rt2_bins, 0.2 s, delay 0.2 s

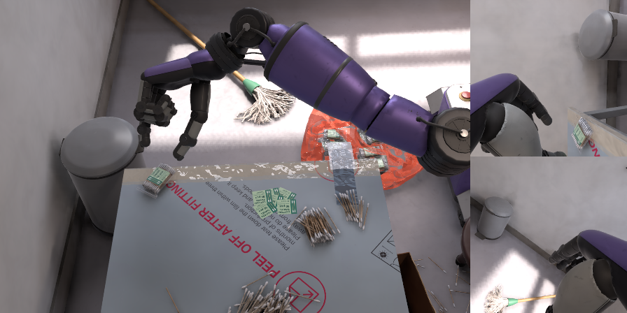R 760 -380 845, 0 0 -100, 100 0 0, 168, tips 26 -19 216, 37 182 218, 7 183 219, -22 184 213, -49 181 180. L 1204 415 707, 33 65 -69, -88 47 2, 41, tips 26 -35 218, 27 -128 220, 11 -76 130, -17 -70 116, -37 -69 104. Camera 966 1268 1665, 6 -64 -77, -100 0 -7

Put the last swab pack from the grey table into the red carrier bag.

0 128 128 128 128 128 128 0 128 128 128 128 128 128 128 128 128 128 128 128 128 128 128 131 131 127 128 128 127 193 128 128 128 128 128 128 128 128 128 128 128 128 128 128 128
